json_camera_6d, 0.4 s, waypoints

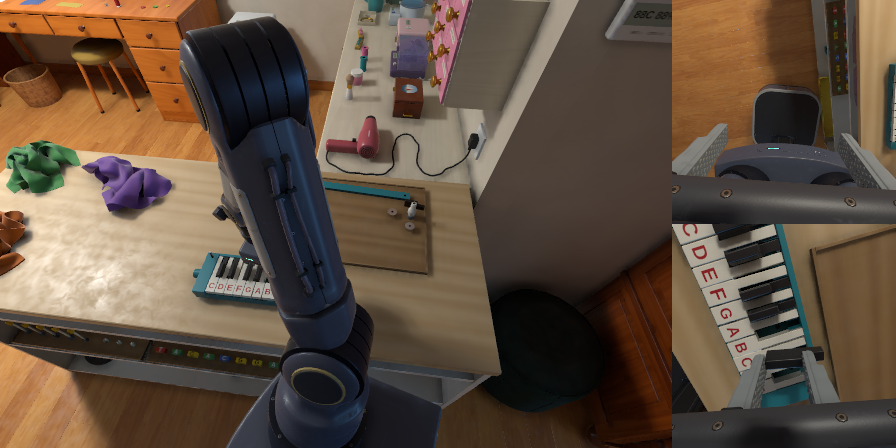R -149 83 768, 3 55 83, 31 -80 51, 36. L -391 197 304, 0 62 78, 37 -73 58, 110. Base. Head -68 52. Camera 1535, 0 -62 -79
{"right": {"position": [-0.149, 0.083, 0.768], "rotation": [-0.949, -0.245, 0.200, 0.315, -0.798, 0.514], "gripper": 0.036}, "left": {"position": [-0.391, 0.197, 0.304], "rotation": [-0.928, -0.292, 0.231, 0.372, -0.729, 0.575], "gripper": 0.110}, "base": [0.000, 0.000, 0.000], "head": [-1.190, 0.903]}

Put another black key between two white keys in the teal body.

{"right": {"position": [-0.168, 0.102, 0.782], "rotation": [-0.991, -0.107, 0.083, 0.135, -0.832, 0.539], "gripper": 0.026}, "left": {"position": [-0.391, 0.196, 0.304], "rotation": [-0.928, -0.292, 0.230, 0.372, -0.729, 0.574], "gripper": 0.110}, "base": [0.000, 0.000, 0.001], "head": [-1.186, 0.903]}
